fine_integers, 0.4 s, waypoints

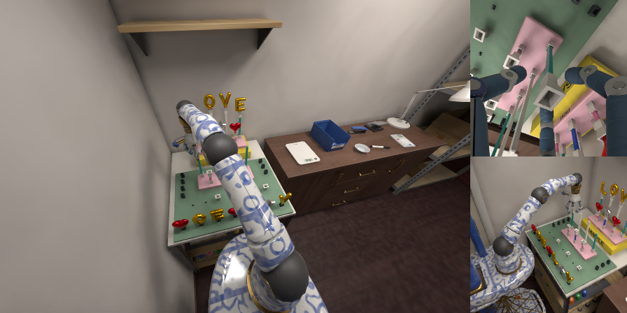R 645 182 240, -1 -1 -100, 100 2 -1, 50, tips 0 -37 147, 28 14 145, -28 13 145. Base. Head -14 45. Camera 19 131 813, 68 -17 -71, -24 -97 0
64456,18195,23991,-22035,-22383,287,5008,0,-3715,14677,2759,1367,14473,-2820,1332,14472,0,0,0,-2453,7869

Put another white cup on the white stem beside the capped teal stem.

61206,17832,27189,-22035,-22389,397,5527,0,-3688,14673,3059,1767,14673,-3120,1732,14672,29,48,0,-2449,7869
